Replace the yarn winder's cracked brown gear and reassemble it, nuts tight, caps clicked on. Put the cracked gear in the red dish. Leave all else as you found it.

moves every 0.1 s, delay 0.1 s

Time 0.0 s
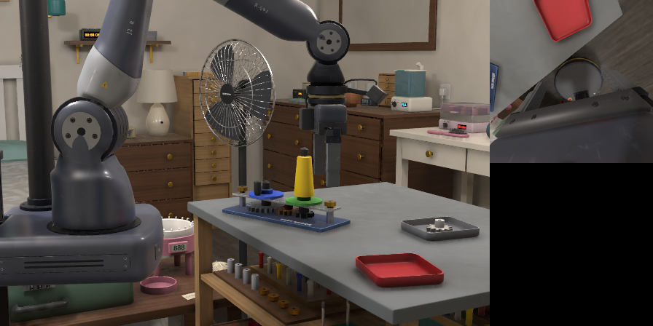C508 R532550553500600500507500400110e463442556

hold
B503502506
B511506520
B522512538
B530517551
B532518556
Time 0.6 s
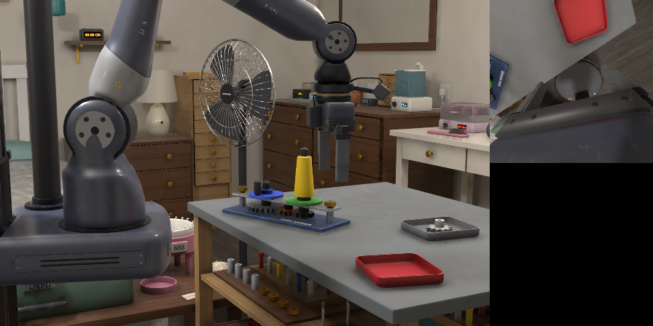C508 R538550566500600500515500401110e468442562

B529517554
R499499499 B524514544
B515509528
hold
R498499498
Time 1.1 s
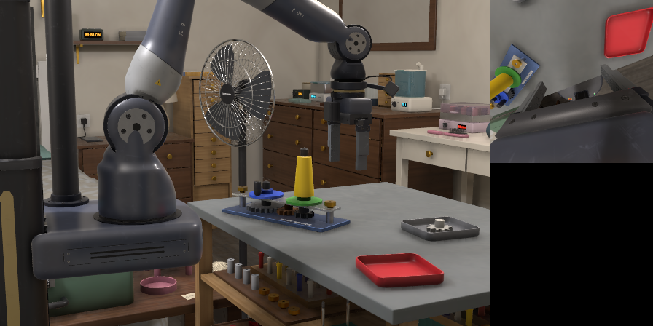C508 R547551594499600500530500405110e479442581

hold
hold
hold
hold
R499494501500500500460
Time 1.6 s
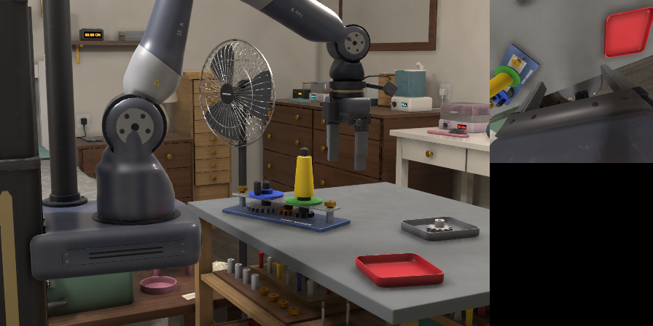C508 R546550593500600500530500405110e479442581

R498487506500499500460
R494479517500495500460
R490475529500491500460
R487475541500487500460
R485477549500485500460
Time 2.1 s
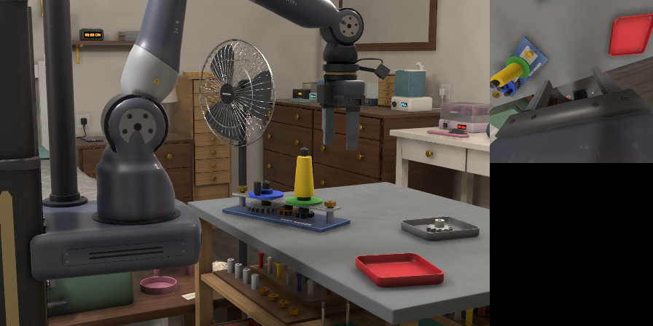C508 R543541603500600500539500408077e474440582

R483481553500485500461
R483485553501485500500
R483489554501485500500
R483494554500485500500
R485501550500486500500
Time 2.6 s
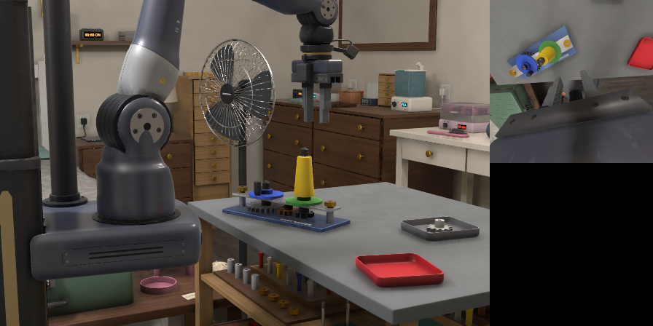C508 R534533632500600499564499423034e469440589

R487507542501489501500
R492511526501494500500
R496512511501498500500
hold
R500502500
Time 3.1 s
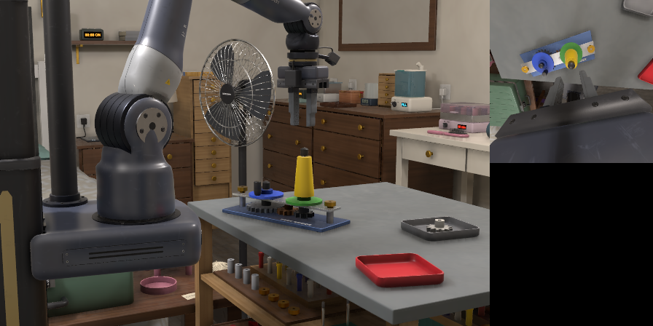C508 R530537648500600500574500433034e472442597

hold
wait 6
R499499498
hold
R500499498
hold
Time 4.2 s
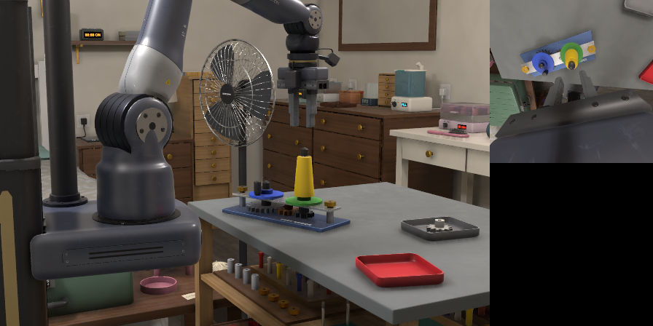C508 R530537648500600500574500432034e472442597

hold
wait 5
R500509500
R501519500
R502527500
R502530500
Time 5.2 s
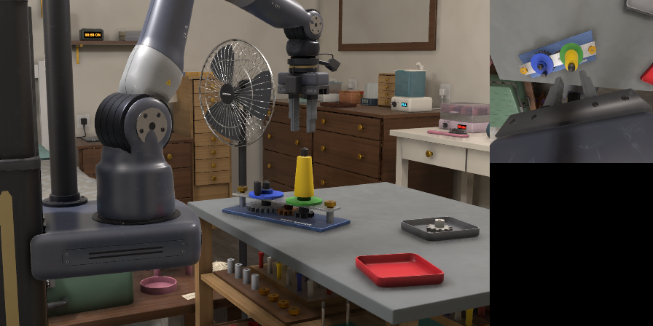C508 R530541648500600500574500432034e473443598

R501527500
R501520500
R500510499
hold
hold
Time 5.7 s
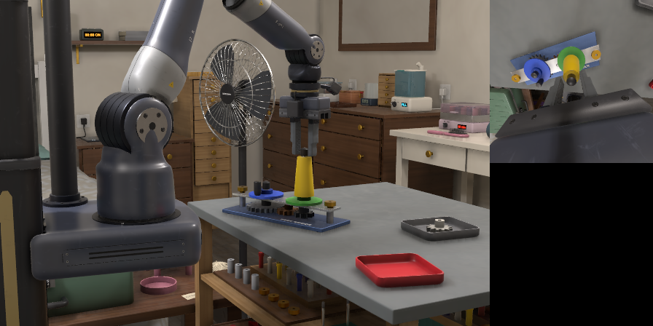C508 R531554648500600500574500432034e478446603

R500498499500500500466
hold
hold
hold
hold
